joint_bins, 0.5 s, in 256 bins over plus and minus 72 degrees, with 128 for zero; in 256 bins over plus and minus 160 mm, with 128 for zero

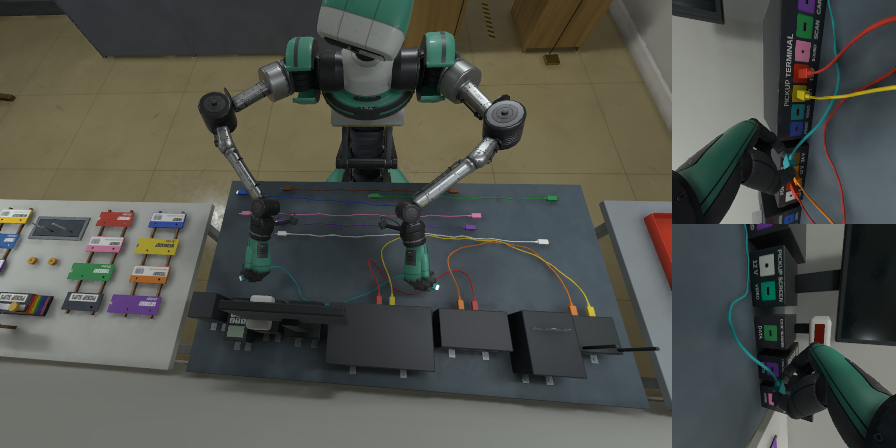R joints 113 52 -109 91 41 -55 20, 698 -331 89, 30 -63 -71, 91 43 0, 7, tips 15 31 124, 15 61 126, 7 45 63, -10 43 57, -22 41 52. L joints 113 32 -110 87 42 -68 34, 697 189 88, 27 64 -72, -92 38 0, 6, tips 15 -33 124, 16 -62 126, 6 -45 63, -10 -43 56, -22 -42 51. Torso joints 166. Base. Camera 908 13 939, -41 -11 -91, -7 99 -8

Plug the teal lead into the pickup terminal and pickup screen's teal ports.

129 133 129 133 140 152 100 0 128 128 128 127 128 129 128 128 128 128 128 128 128 128 128 129 141 128 138 129 157 104 0 128 128 128 128 128 128 128 128 128 128 128 128 128 128 128 129 128 128 128
